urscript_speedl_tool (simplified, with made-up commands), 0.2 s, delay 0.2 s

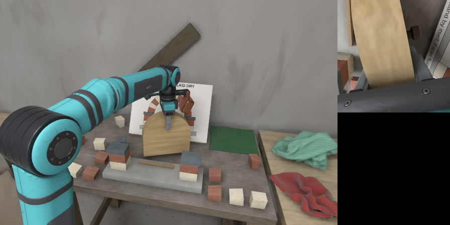R 1 522 860, -1 100 0, -19 0 98, 44. Base. Camera 696, 1 48 88, 100 -2 0

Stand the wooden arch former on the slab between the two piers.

speedl(in_tool([0.012, -0.004, -0.031, -0.01, 0.01, -0.72]), a=5)
rq_move(177)
set_base([0.000, 0.000, 0.00])
